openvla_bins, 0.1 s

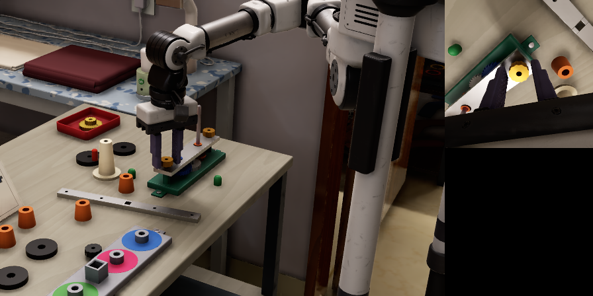R -110 22 1463, -5 90 43, -83 21 -53, 34. Base. Camera 716, 4 -90 -43

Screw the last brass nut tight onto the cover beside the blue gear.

128 128 128 129 92 111 78 128 128 128
